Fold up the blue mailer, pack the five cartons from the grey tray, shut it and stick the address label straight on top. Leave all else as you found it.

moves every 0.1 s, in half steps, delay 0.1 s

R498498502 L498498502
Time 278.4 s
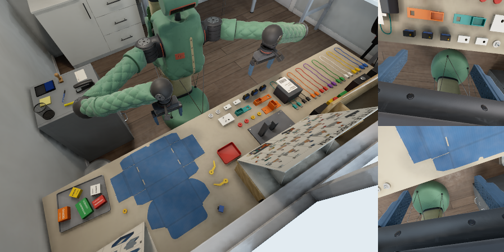C560 R470699370500600500409500459110e359699392 L591699445500600500409500459110e665699530

R500494502 L498494502
R500488502e507494496 L498488502e498494492
R500476502e507484496 L500478502e499484494
R498466502e507474496 L500468502e498474492
R499458504e507468496 L498458502e500468492
R499450504e507460496 L498448502e500460492
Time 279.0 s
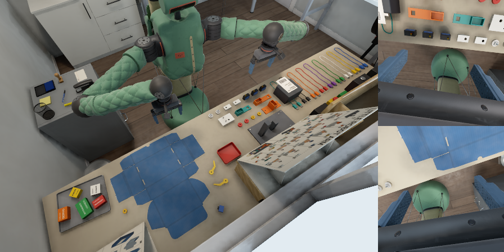C560 R470696370500600500409500459110e359695392 L591696445500600500409500459110e665695530

R498444502e509456496 L498444502e498456490
R500450500e509460496 L498450502e498462490
R500462502e509468494 L498462502e498470492
R500462502e507468494 L500462502e499468494
R498454502e507462496 L500454502e501460494
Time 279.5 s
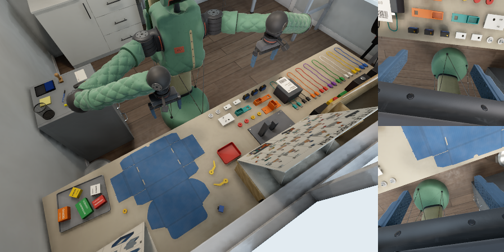C560 R470684370500600500409500459110e359684392 L591683445500600500409500459110e665684529

R498450502e507458496 L498450502e498458492
R499458504e507464496 L498460502e498466492
R500460502e509468496 L498462502e501468494
R500458502e509466494 L500458502e498466492
R500454502e507460496 L498454502e501462494
